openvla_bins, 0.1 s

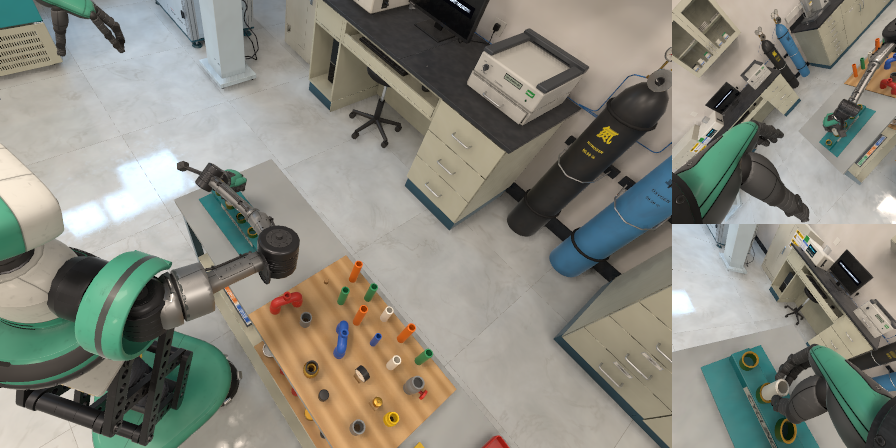R -354 -99 1237, -16 57 81, 35 -73 58, 18, tips 15 29 124, 24 63 125, 6 62 125, -10 42 56, -22 42 51. L -550 -394 836, -15 56 82, -91 24 -33, 96, tips 15 12 123, 21 -106 124, 4 -106 125, -13 -107 122, -28 -104 102. Base. Camera 1111, 15 -56 -82

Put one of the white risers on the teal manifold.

128 128 128 128 128 128 52 128 126 128 128 129 128 128 129 128 128 128 128 128 128 128 128 128 128 128 128 128 255 128 128 128 128 128 128 128 128 128 128 128 128 128 128 128 128 128 128
